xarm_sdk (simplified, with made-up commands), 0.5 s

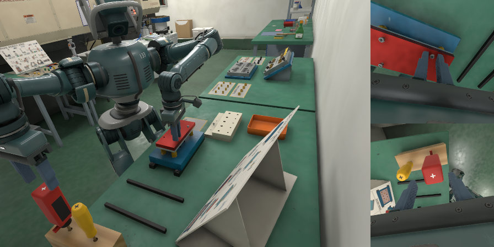R 493 -444 252, 0 1 -100, -88 -48 0, 62. L 436 -33 126, 0 0 -100, 50 -86 0, 16. Base. Camera 963 -400 565, -67 53 -52, 65 75 -9
right.set_servo_cartesian([493.4, -444.2, 251.7, -179.7, 0.4, -61.3])
right.set_gripper_position(478)
left.set_servo_cartesian([435.8, -33.1, 125.9, 179.9, 0.0, 30.1])
left.set_gripper_position(125)
base.move(0.0, 0.0, 0.0)

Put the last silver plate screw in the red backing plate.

right.set_servo_cartesian([493.5, -444.4, 251.6, -179.7, 0.4, -61.3])
left.set_servo_cartesian([420.0, 35.8, 145.5, 179.8, 0.0, 30.2])
left.set_gripper_position(144)
base.move(-0.3, 0.1, 0.0)
